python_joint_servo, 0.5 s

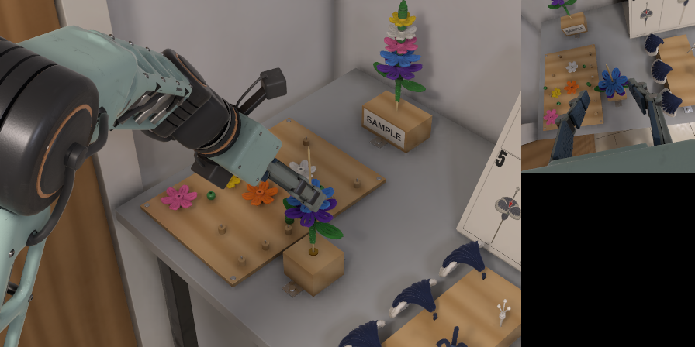R joints 55 20 61 121 113 -30 71, 567 -56 183, 54 -17 -82, -28 -96 1, 77. Torso joints 307. Base. Camera -152 -437 919, 65 38 -66, 46 -89 -6
arm.servo_j([0.953, 0.348, 1.072, 2.113, 1.978, -0.521, 1.238])
arm.gripper.move(0.077)
torso.move(0.307)
base.move(0.000, 0.000, 0.000)

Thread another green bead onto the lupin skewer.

arm.servo_j([0.683, 0.475, 1.046, 1.989, 1.929, -0.678, 1.322])
